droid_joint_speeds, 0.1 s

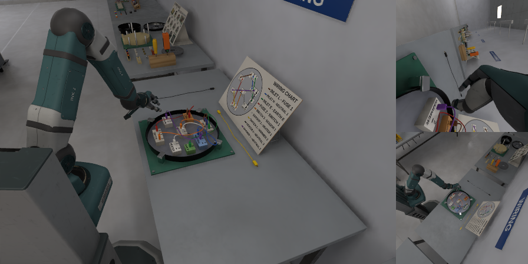R joints 18 32 126 -39 -42, 592 -182 117, 33 -53 -78, 94 25 23, 14, tips 15 27 125, 15 68 125, 6 43 71. Torso joints 625. Base. Camera -364 -398 766, 76 2 -65, 2 -100 0

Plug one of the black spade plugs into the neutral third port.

[-0.23, 0.19, -1.24, 1.85, 0.32, 0.86, 0.000, 0.000, 0.000, 0.000, 0.000, 0.000, 0.000, 0.000, 0.000, -0.001, 0.000, 0.000, 0.00]
